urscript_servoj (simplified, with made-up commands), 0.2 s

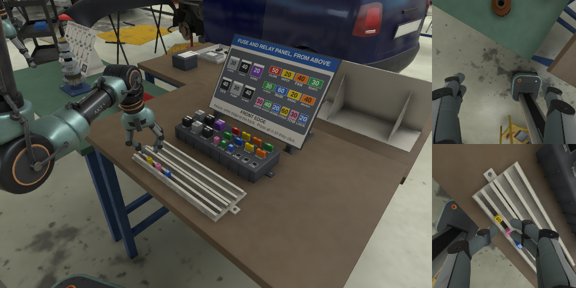R joints -18 -3 114 -6 -87 58, 354 -243 941, 16 -7 -99, 50 -85 14, 21, tips 0 -20 146, 12 19 147, -12 18 147. L joints 23 21 91 21 -114 91, 514 362 1083, 0 0 -100, 0 -100 0, 126, tips 0 75 145, 12 -74 147, -12 -74 147. Torso joints 931. Base. Camera -226 -625 1442, 78 23 -59, 29 -96 1
right: servoj([-0.3142, -0.0456, 1.9959, -0.1112, -1.5221, 1.0079])
right: rq_move(213)
right: set_thumb([0.000, -0.020, 0.146])
right: set_index([0.012, 0.019, 0.147])
right: set_middle([-0.012, 0.018, 0.147])
left: servoj([0.3948, 0.3670, 1.5970, 0.3714, -1.9906, 1.5811])
left: rq_move(0)
left: set_thumb([0.000, 0.075, 0.145])
left: set_index([0.012, -0.074, 0.147])
left: set_middle([-0.012, -0.074, 0.147])
set_torso([0.931])
set_base([0.000, 0.000, 0.0000])

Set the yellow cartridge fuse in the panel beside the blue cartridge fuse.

right: servoj([-0.3224, -0.0706, 1.9499, -0.1330, -1.4669, 1.0036])
right: set_index([0.012, 0.020, 0.147])
left: servoj([0.3953, 0.3660, 1.5968, 0.3706, -1.9907, 1.5811])
set_base([0.000, 0.000, 0.0002])
